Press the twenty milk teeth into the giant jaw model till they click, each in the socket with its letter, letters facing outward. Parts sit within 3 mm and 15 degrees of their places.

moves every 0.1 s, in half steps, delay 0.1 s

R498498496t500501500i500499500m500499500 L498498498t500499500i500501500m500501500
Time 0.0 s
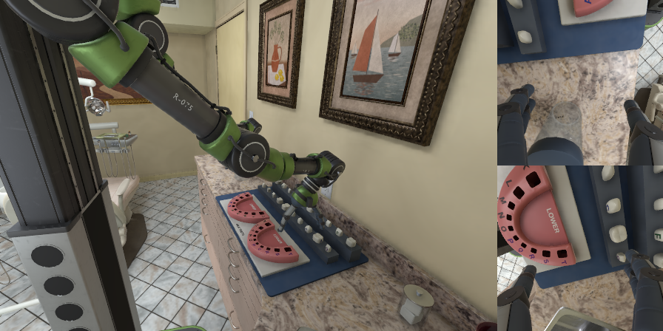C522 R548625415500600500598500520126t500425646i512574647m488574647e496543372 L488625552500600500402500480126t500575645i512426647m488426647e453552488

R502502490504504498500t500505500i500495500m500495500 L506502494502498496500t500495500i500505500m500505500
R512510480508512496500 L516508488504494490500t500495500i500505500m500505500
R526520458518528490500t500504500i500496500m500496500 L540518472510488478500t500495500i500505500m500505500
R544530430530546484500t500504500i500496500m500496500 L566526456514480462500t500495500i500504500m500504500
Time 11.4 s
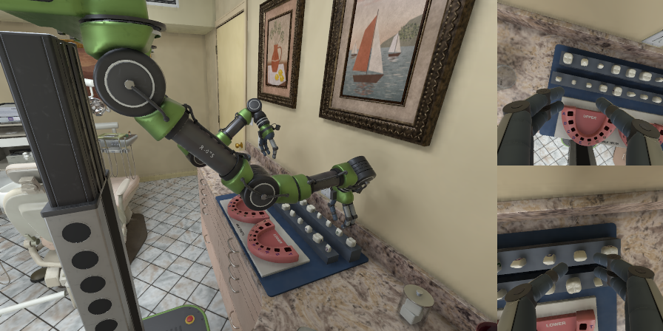C522 R588629430511599497538493408041t500471645i512529646m488529646e506574388 L528593521523597509550496414050t500534645i512467646m488467646e443587494

hold
hold
hold
hold
R498510500t500504500i500495500m500495500
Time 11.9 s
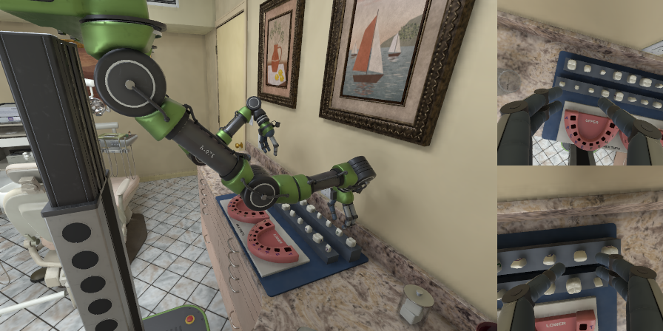C522 R588629430511599497538493408044t500469645i512530646m488530646e506574388 L528592523524597510551496414052t500535645i512466647m488466647e444586495

R500522500
R500538500t500504500
R500546498t500504500i500495500m500495500
R498546498t500504500i500495500m500495500
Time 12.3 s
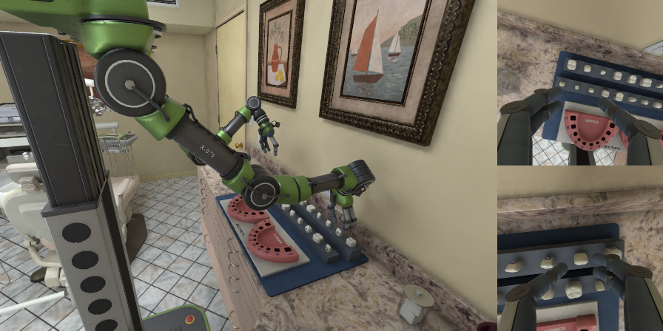C522 R588633430510599497538493408035t500473645i512525646m488525646e506573388 L528592523524597510551496414052t500535645i512466647m488466647e444586495

R496536498t500504500
R496522500t500504500i500495500m500495500
Rt500504500i500496500m500496500
Rt500504500i500496500m500496500
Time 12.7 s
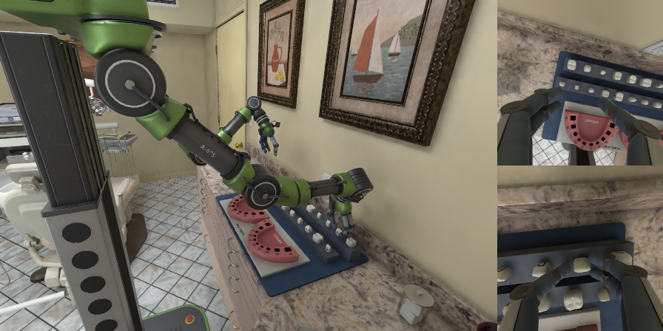C522 R588640430511599497538493408023t500479645i512519646m488519646e507573388 L528592523524597510551496414052t500535645i512466647m488466647e444586495

Rt500504500i500495500m500495500
Rt500504500i500501500m500501500
Rt500504500i500501500m500501500
Rt500502499i500497499m500497499
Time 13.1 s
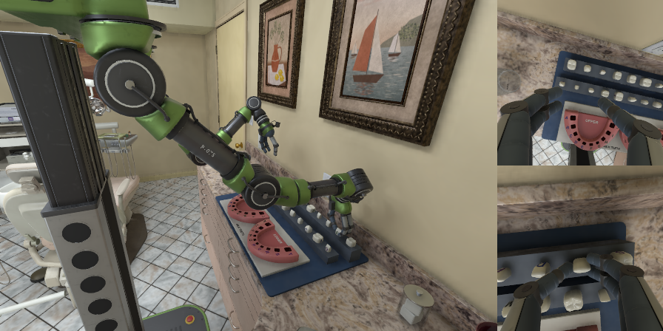C522 R588640430511599497538493408019t500483645i512519647m488519647e507573388 L528592523524597510551496414052t500535645i512466647m488466647e444586495

R498496498t500507497i500490497m500491497 L498498500
R498484498t500511495i500486496m500486496
R496468498t500512495
R490452502500498500500t500513495
R478446508
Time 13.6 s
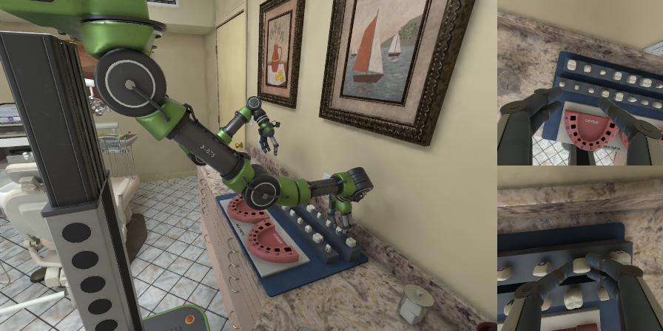C522 R588638430511599497538493408015t500483645i512516646m488516646e507573388 L528592523524597510551496414052t500535645i512466647m488466647e444586495

R450448522500496500500i500489496
R418456536500494500500m500489496
R390466548500492500500
R376474552500492500500
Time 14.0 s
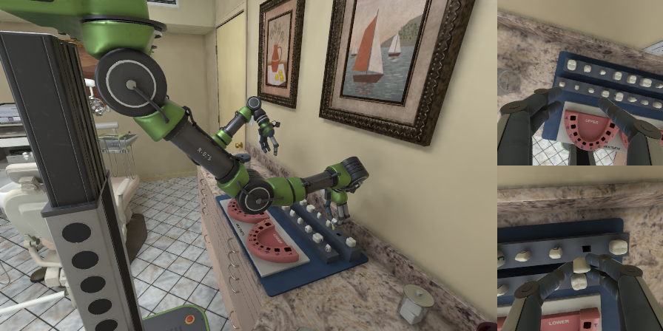C522 R582629433511599497540493408015t500484645i512516646m488516646e501578388 L528592523524597510551496414052t500535645i512466647m488466647e444586495

R370482556500492500500
R368488556500490502500
R368492556500490502500
R368494556500490502500
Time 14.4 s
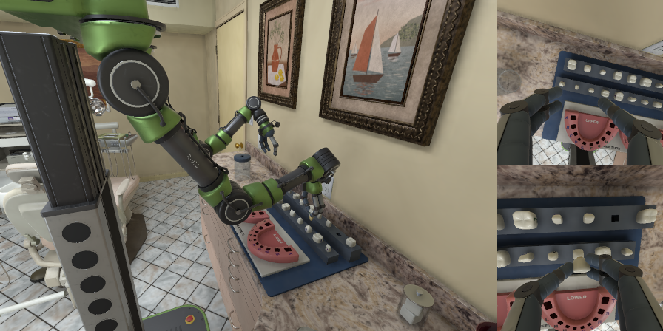C522 R558626443511599498545493411015t500484645i512516646m488516646e483589389 L528592523524597510551496414052t500535645i512466647m488466647e444586495

R368496558500490500500
R368496558502490500500
R368498558502492502500
R368500556502492502500
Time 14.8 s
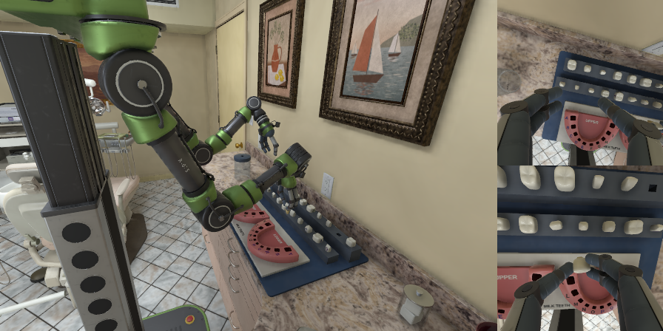C522 R539625452512599498549493413015t500484645i512516646m488516646e473593389 L528592523524597510551496414052t500535645i512466647m488466647e444586495

R368502556500492502500
R368502556500490500500
R370502556500490500500
R370504556500490500500
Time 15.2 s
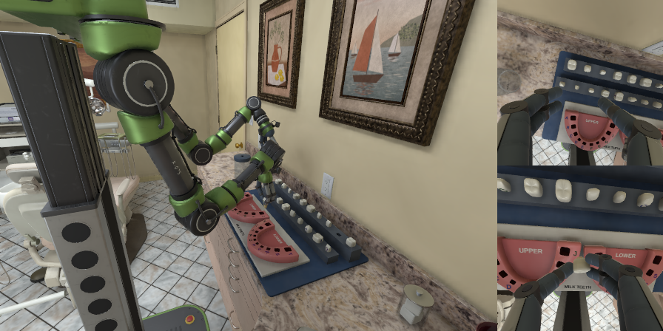C522 R516625462511599499553493416015t500484645i512516646m488516646e463596388 L528592523524597510551496414052t500535645i512466647m488466647e444586495

R374506554500490502500
R380508550502492502500
R404508540502494502500
R432506528502496500500
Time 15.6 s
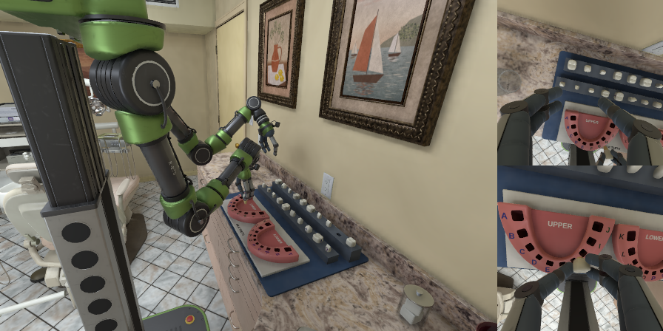C522 R493627472511599499558493419015t500484645i512516646m488516646e455598387 L528592523524597510551496414052t500535645i512466647m488466647e444586495

R462504514
hold
hold
hold
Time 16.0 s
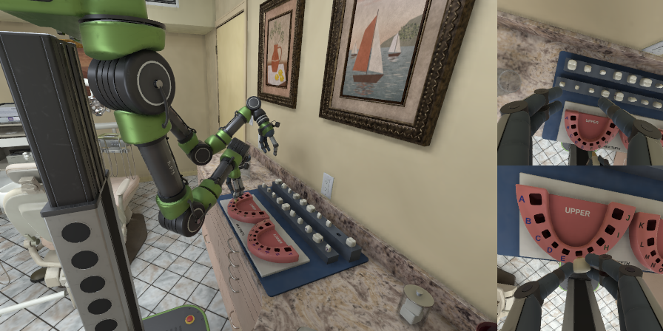C522 R486628475511599500559493420015t500484645i512516646m488516646e454598387 L528592523524597510551496414052t500535645i512466647m488466647e444586495

hold
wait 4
R500514496500500502500
R502530496
R502544496498500502500
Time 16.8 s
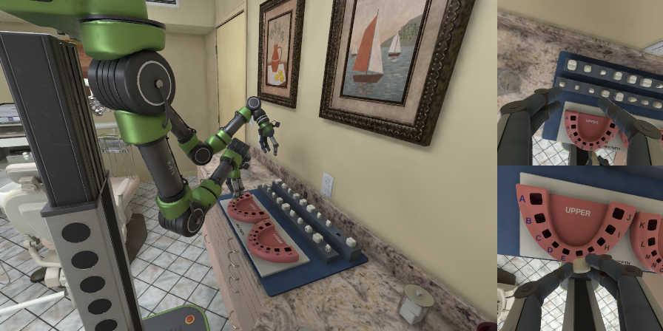C522 R486628475511599500560493420015t500484645i512516646m488516646e454598387 L528592523524597510551496414052t500535645i512466647m488466647e444586495

R500550496
R500548496
R498546496
R498540496
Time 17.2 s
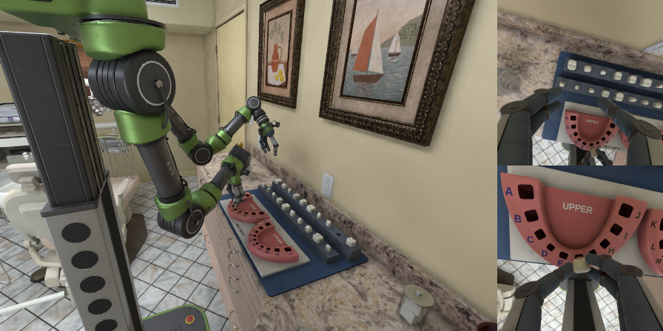C522 R487636475510599499560493420015t500484645i512516646m488516646e453598386 L528592523524597510551496414052t500535645i512466647m488466647e444586495

R498534496
R498530498
R500526498
hold
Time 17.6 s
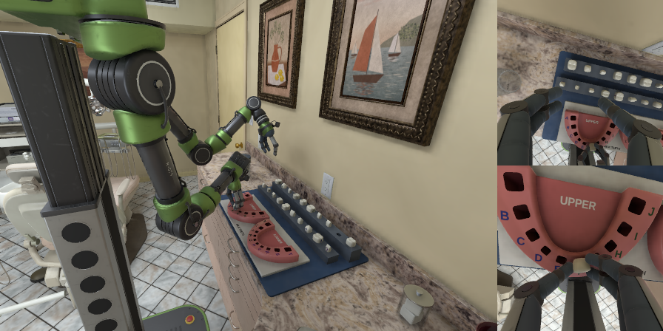C522 R486642475510599499560493420015t500484644i512516646m488516646e453598385 L528592523524597510551496414052t500535645i512466647m488466647e444586495

R500516496
hold
hold
hold
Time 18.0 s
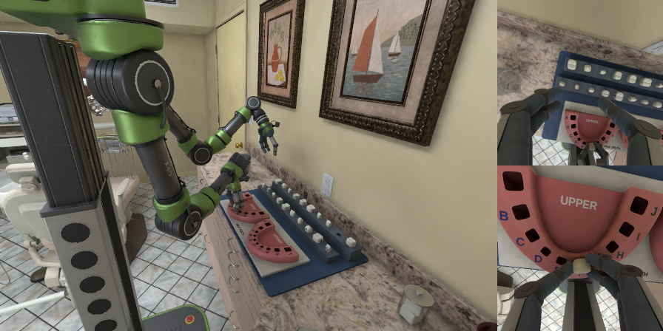C522 R486643475511599500560493420015t500484644i512516646m488516646e453598385 L528592523524597510551496414052t500535645i512466647m488466647e444586495

hold
R500522496t500519491i500484494m500484494
R500528496t500522489i500481492m500481492
Rt500522489
R500526494
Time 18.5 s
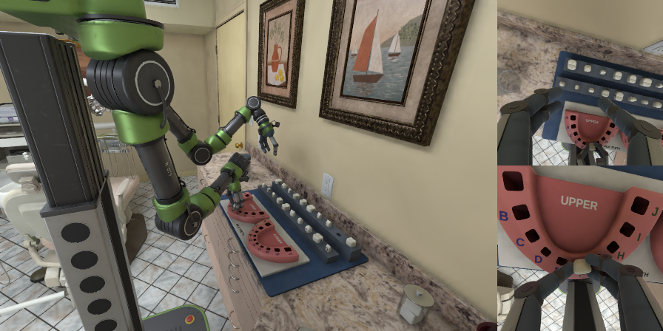C522 R486643475511599500560493420014t500485643i512516646m488516645e453598385 L528592523524597510551496414052t500535645i512466647m488466647e444586495

hold
hold
R502514494t500511496i500490497m500490497
R502506494t500500501i500500501m500499500
R502502494t500499500i500501500m500501500
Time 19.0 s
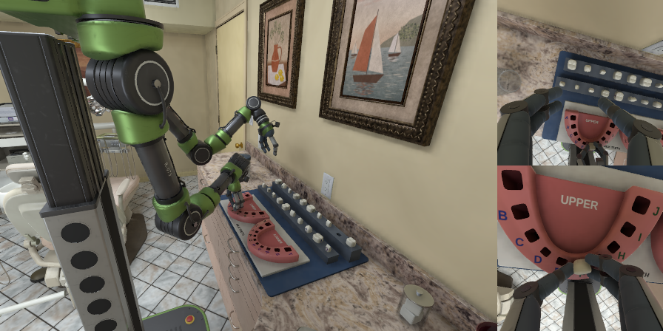C522 R486643475511599500560493420015t500484643i512516645m488516645e453598385 L528592523524597510551496414052t500535645i512466647m488466647e444586495

R500496496t500498500i500503500m500503500
R500484496t500498499i500504500m500504500
R502468494t500492501i500510501m500509501
R516452488500502500500t500484501i500514501m500513501
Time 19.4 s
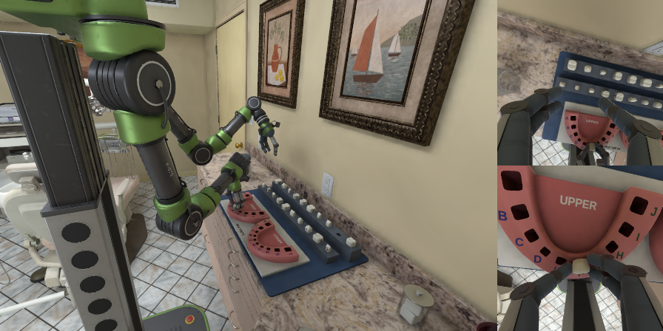C522 R487641475510599499560493420025t500479644i512521646m488521645e453599385 L528592523524597510551496414052t500535645i512466647m488466647e444586495

R534442478500504500500t500485502m500511501
R562444462500506500500t500492501
R588452448500506500500
R608462438500508500500m500502500
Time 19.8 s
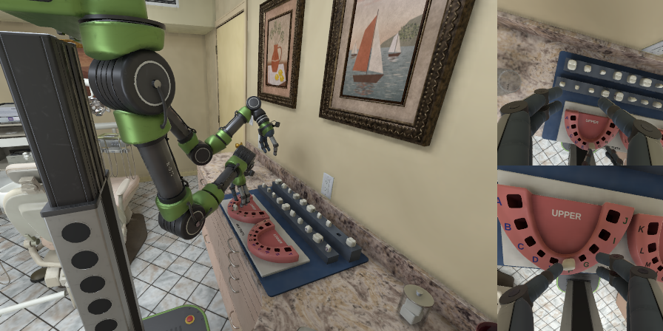C522 R496632470510599499557493418048t500466645i512531647m488531646e455598385 L528592523524597510551496414052t500535645i512466647m488466647e444586495

R618472434500508500500i500501500
R620478432500510500500
R620484432500510498500
R618488430498508498500
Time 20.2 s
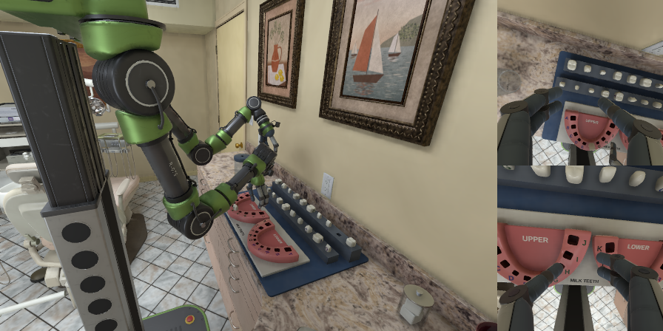C522 R513629460510600499554494416049t500466645i512532646m488532646e460597385 L528592523524597510551496414052t500535645i512466647m488466647e444586495

R620490432498508498500
R620492430500508498500
R620494432500510498500
R620496430500510498500
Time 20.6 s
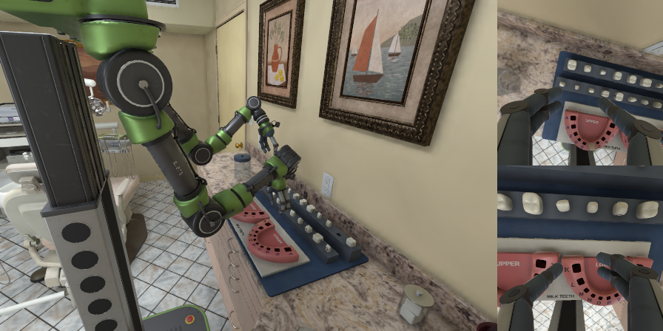C522 R534627449510599498549494413049t500466645i512532646m488533646e469595386 L528592523524597510551496414052t500535645i512466647m488466647e444586495

R620498430498510500500
R620498430500508500500
R620498432500508498500
R620500432500508498500
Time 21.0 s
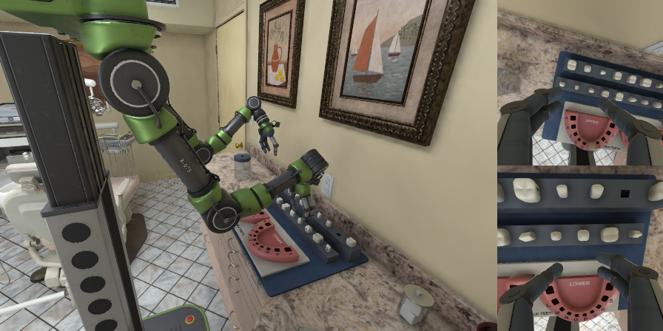C522 R555627438510600498545494411049t500466645i512532646m488533646e480591386 L528592523524597510551496414052t500535645i512466647m488466647e444586495

R620502432500510498500
R618502432500510498500
R618504432500510498500
R612504434500508498500
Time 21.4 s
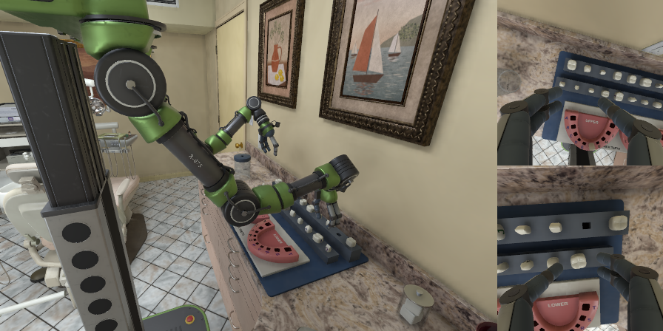C522 R575628427510599497540494408049t500466645i512532646m488533646e494584385 L528592523524597510551496414052t500535645i512466647m488466647e444586495

R604506440500508498500
R578506454
R550504470498504498500
R524502484
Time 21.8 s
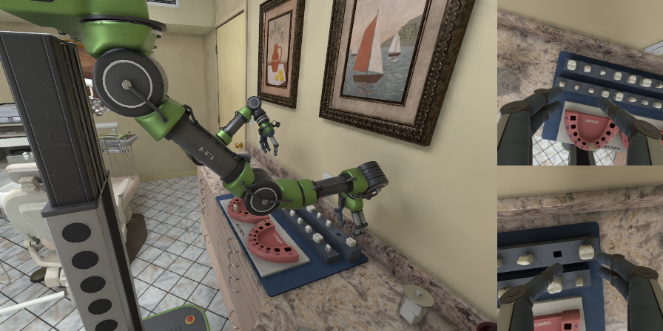C522 R592629418510599497536494407049t500466645i512532646m488533646e507574383 L529592523524597510551496414052t500535645i512466647m488466647e444586495

hold
hold
hold
hold
hold
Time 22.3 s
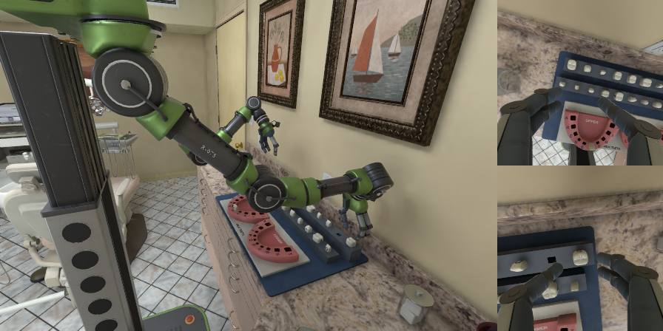C522 R594629416511599496535492407049t500466645i512532646m488533646e510571382 L528592523524597510551496414052t500535645i512466647m488466647e444586495

hold
hold
R496498502
hold
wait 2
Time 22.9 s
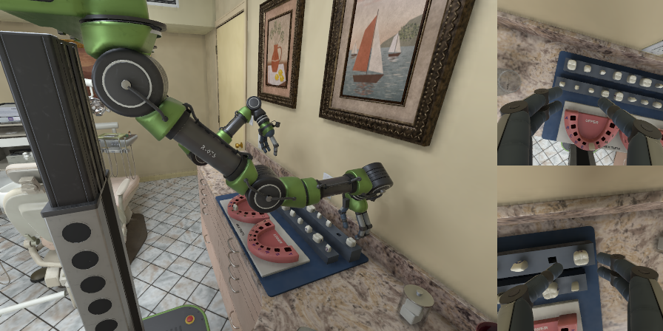C522 R594629417511599496535492407049t500466645i512532646m488533646e510572382 L528592523524597510551496414052t500535645i512466647m488466647e444586495

R496510498502500500500t500504500i500496500m500496500
R496522496502498500500t500505500i500495500
R494536496i500495500m500495500
R496544496t500505500i500495500m500496500
R496544498500498500500t500505500i500495500m500496500
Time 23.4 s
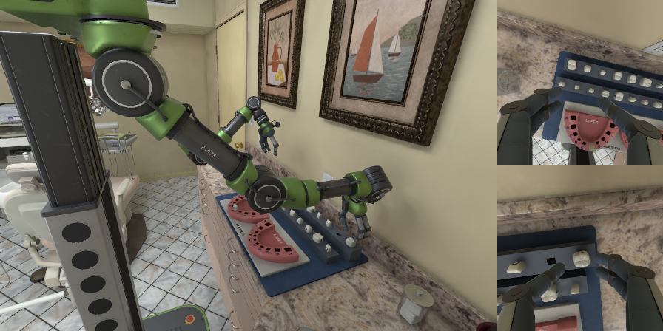C522 R594633416510599497536493407041t500470645i512528646m488529646e510572382 L528592523524597510551496414052t500535645i512466647m488466647e444586495

R496536498t500505500i500495500m500496500
R496522498t500505500i500495500m500496500
Rt500504500i500495500m500496500
Rt500504500i500501500m500496500
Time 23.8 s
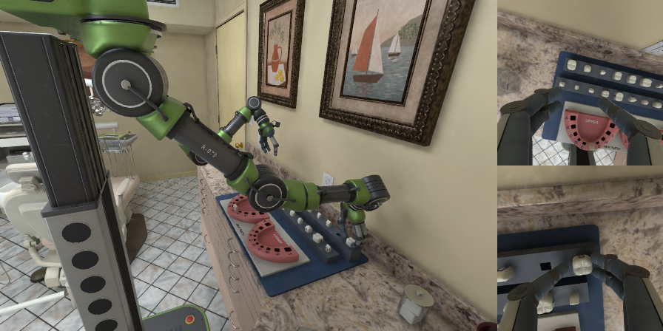C522 R594639416510599497537493407030t500476645i512523646m488524646e510571382 L528592523524597510551496414052t500535645i512466647m488466647e444586495

Rt500504500i500501500m500496500
Rt500504500m500496500
R498496500t500499500m500501500
R498482500t500509497i500492498m500493498
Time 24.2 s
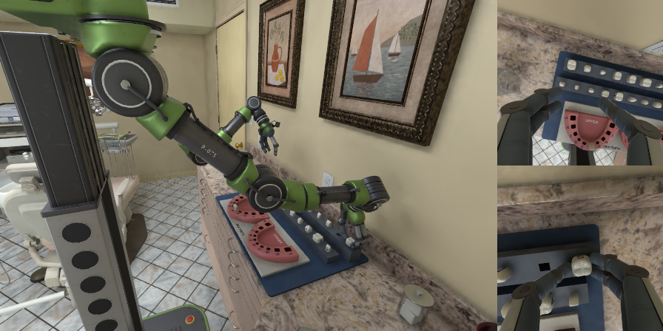C522 R594640416510599497537493407025t500480645i512522646m488521647e510571382 L528592523524597510551496414052t500535645i512466647m488466647e444586495

R498468500t500518492i500485495m500485495
R492456500500494494500t500525488i500480493m500479492
R484454498500484486500t500521490i500483494m500482493
R472462496498464472500t500515494i500486495m500485495
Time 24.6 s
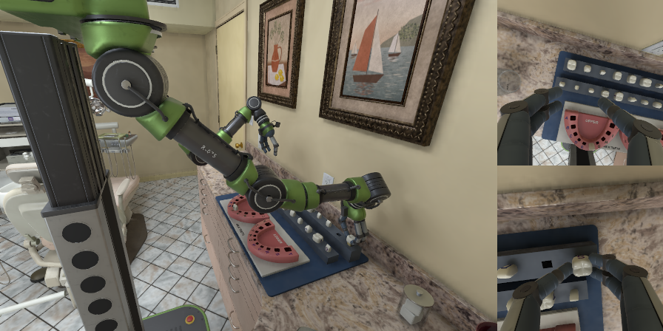C522 R594636416511599497538493408021t500483644i512521646m488520646e510572382 L529592523524597510551496414052t500535645i512466647m488466647e444586495

R460472496494448458500
R450482496492434450500t500516494i500485495m500484495
R446486494492428446500t500519492i500483494m500482493
R446490494490424446500t500521490i500481493m500480492
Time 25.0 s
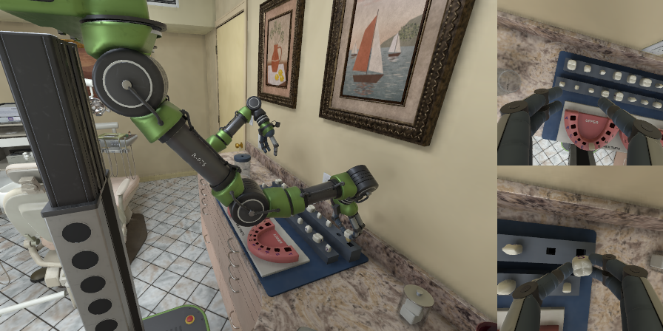C522 R589631416532595501557481420021t500483644i512521646m488520646e497583380 L528592523524597510551496414052t500535645i512466647m488466647e444586495

R448492492490424446500t500522490i500480493m500479492
R448494492488422448500t500517493i500484495m500484494
R450496492486422450500t500515494i500486495m500485495
R450496492484420452500
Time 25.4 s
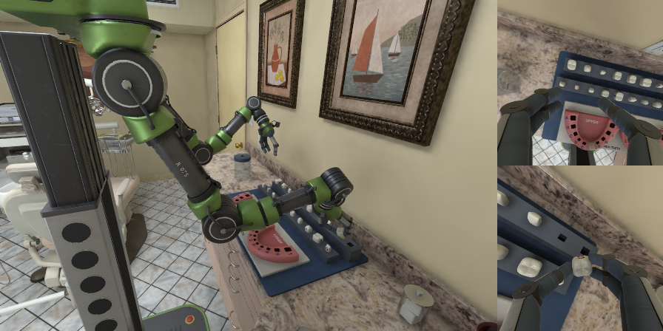C522 R581629415557581516576456452020t500483644i512520646m488520646e480593376 L528592523524597510551496414052t500535645i512466647m488466647e444586495

R450496492484420454500t500516494i500485495
R450496492482420456500t500515494i500486495
R452496492480418458500
R452496492478418458500
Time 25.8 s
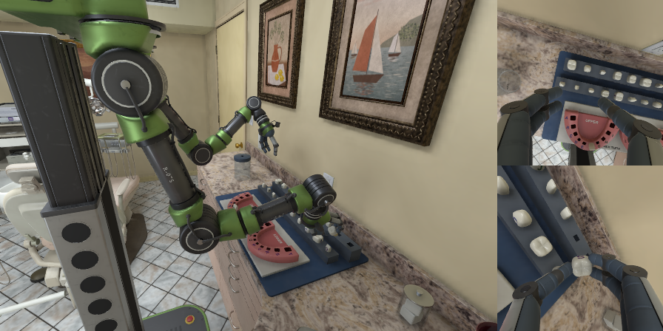C522 R572628414564565541571430498021t500482644i512520646m488520646e465598372 L528592523524597510551496414052t500535645i512466647m488466647e444586495

R454496492478418460500t500518492i500484494m500483494
R454498492476418462500t500517493i500485495m500484494
R454496494474416464500
R454496494472416464500t500519492i500483494m500482494
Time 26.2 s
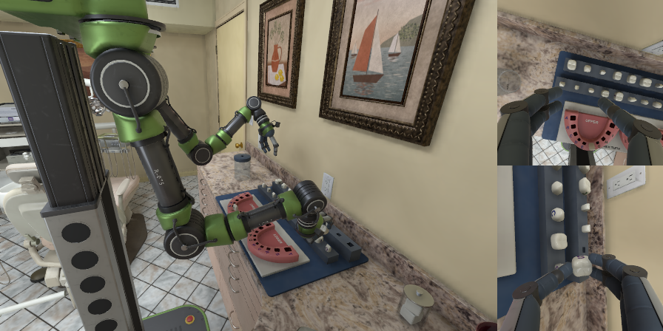C522 R565627413556558559549419533021t500482644i512520646m488520646e460599370 L528592523524597510551496414052t500535645i512466647m488466647e444586495

R454496494470416466500t500521490i500481493m500481492
R454496494468418468500t500523490i500480493m500480492
R456496494466418470500
R454496496464418472500t500522490
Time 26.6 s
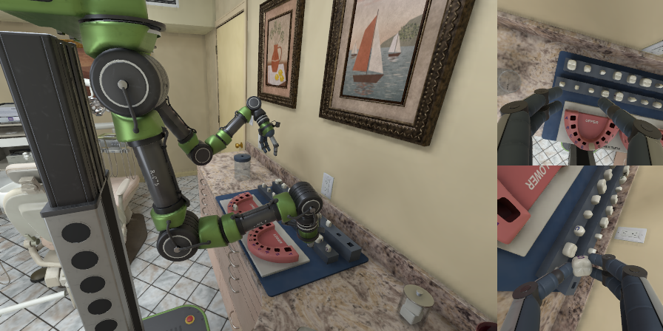C522 R558627413535560572509421561020t500483644i512520646m488520646e456600369 L528592523524597510551496414052t500535645i512466647m488466647e444586495

R454496496464418472500
R454496498462418474500
R454496498460418476500t500517493i500485494m500484494
R454496498456420476500t500515494i500486495m500486495
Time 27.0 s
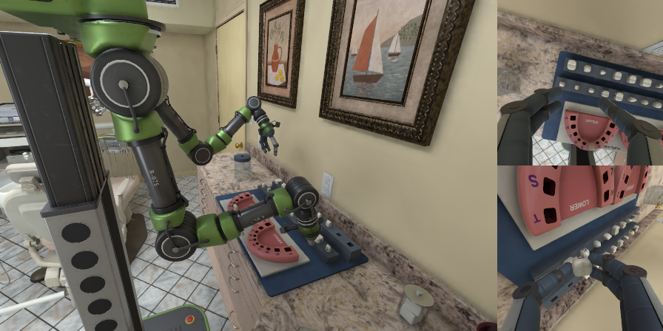C522 R550627412512571569465437570020t500483644i512520646m488520646e455600369 L528592523524597510551496414052t500535645i512466647m488466647e444586495

R452496498454420478500
R452496500452420480500
R452496500452422480500
R452496500450424482500
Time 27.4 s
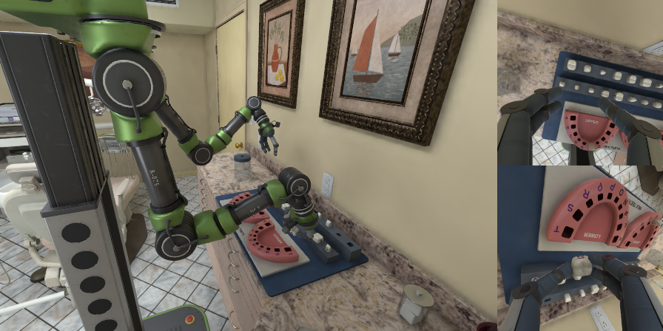C522 R542627411493587549428462558021t500482644i512520646m488520646e454600370 L528592523524597510551496414052t500535645i512466647m488466647e444586495

R450498500448424482500
R450500502446428486500
R452500502448434486500
R462502502458448490500
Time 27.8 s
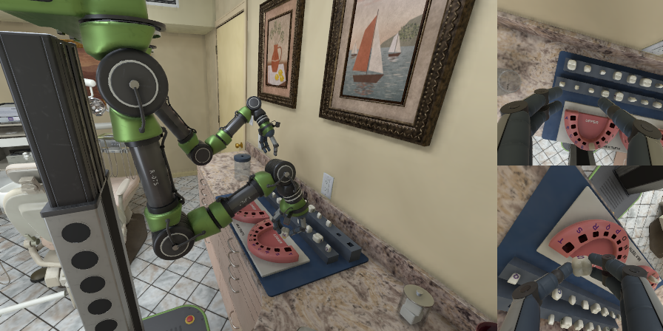C522 R532627411488599512404486524021t500482644i512520646m488520646e450600370 L528592523524597510551496414052t500535645i512466647m488466647e444586495

R472502500470462494500
R484502498482478498500
hold
hold
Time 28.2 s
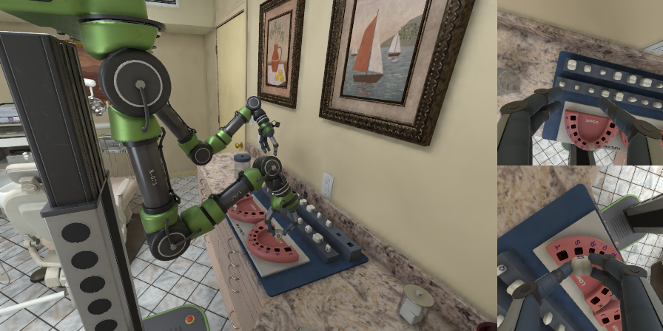C522 R528627410492599493400492505021t500482644i512520646m488520646e448601370 L528592523524597510551496414052t500535645i512466647m488466647e444586495

hold
R500512498500502500500
R500526498
R500540498500504498500
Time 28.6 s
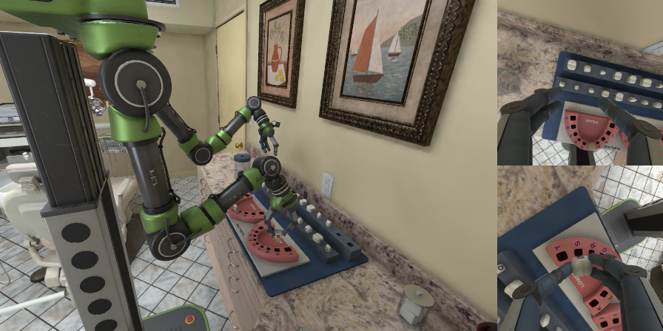C522 R528628410492599492400492504021t500482644i512520646m488520646e448601370 L528592523524597510551496414052t500535645i512466647m488466647e444586495

R500548498500504498500
R500548498
R500544498
R500538498
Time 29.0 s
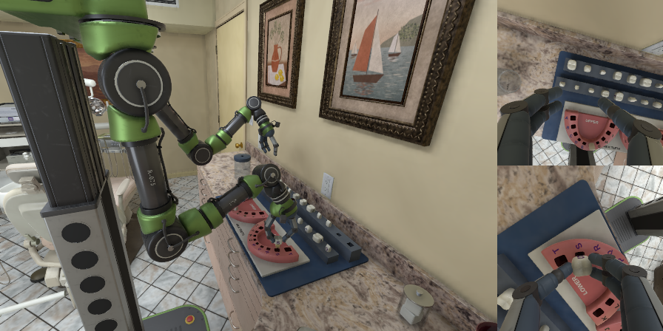C522 R529635410492599492400493506021t500482644i512520646m488520646e446601369 L528592523524597510551496414052t500535645i512466647m488466647e444586495

R498534498
R498530498
R498526498
R500524498
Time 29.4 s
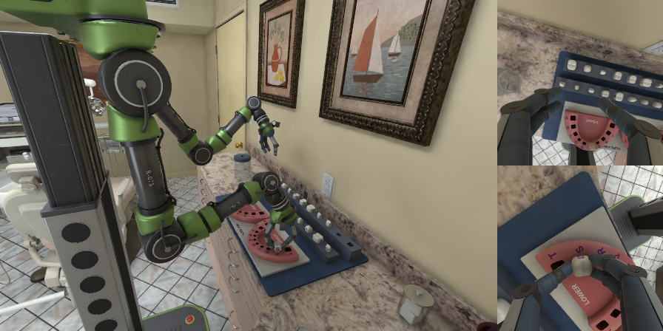C522 R529642410492599492400493506021t500482644i512520646m488520646e445601368 L528592523524597510551496414052t500535645i512466647m488466647e444586495

R498524498i500485494m500484494
Rt500518493i500482493m500482493
Rt500522490i500481494
Ri500481494m500481494
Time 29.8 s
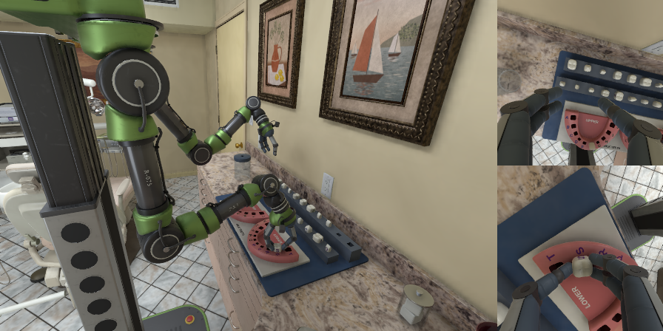C522 R529643410493599492400493506020t500483644i512520645m488520645e445601368 L528592523524597510551496414052t500535645i512466647m488466647e444586495

Rt500522490
Rt500522490
hold
R498516498t500511496i500490498m500490498
R498510500t500499500i500499500m500499500
R498504500t500498500i500501500m500501500
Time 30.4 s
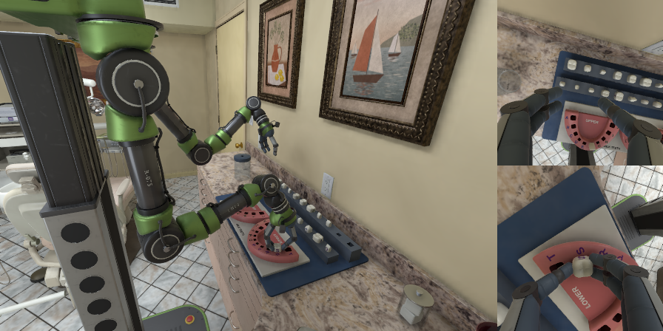C522 R529643410493599492400493506021t500483643i512521646m488521645e445601368 L528592523524597510551496414052t500535645i512466647m488466647e444586495

R498500500t500497500i500502500m500502500
R498492498t500497500i500503500m500503500
R498478498t500490501i500508501m500508501
R502464498500504498500t500485502i500515501m500514501
